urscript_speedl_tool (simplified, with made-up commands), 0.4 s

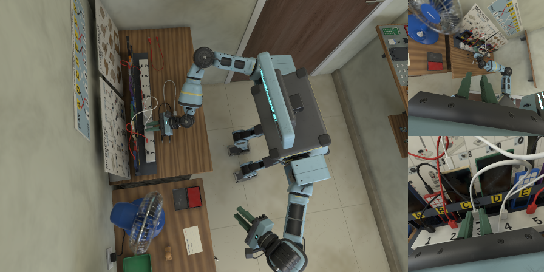R -128 1359 435, -95 29 -12, -12 0 99, 15. L 242 1005 13, -55 53 65, 20 -67 72, 22. Base. Camera 1436, 11 95 28, 99 -11 0

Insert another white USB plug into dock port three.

right: speedl(in_tool([-0.017, 0.000, 0.005, 0.00, 0.00, 0.00]), a=5)
right: rq_move(255)
left: speedl(in_tool([0.000, 0.000, 0.000, 0.00, 0.00, 0.00]), a=5)
left: rq_move(204)
set_base([0.000, 0.000, 0.000])
